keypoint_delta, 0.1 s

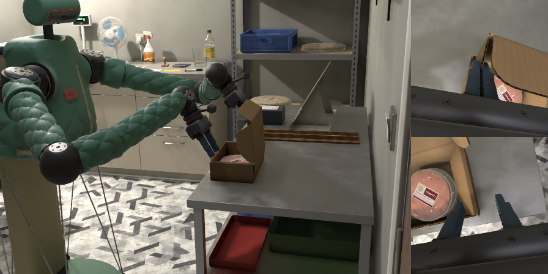R 7 546 1624, 47 87 -14, -28 0 -96, 51. L 159 482 1833, 61 78 -11, -18 0 -98, 2. Base. Camera 666, -1 29 96, 100 4 0

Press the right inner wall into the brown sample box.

R533516510501500500502500500 L498498500503500505501500496 B500500500
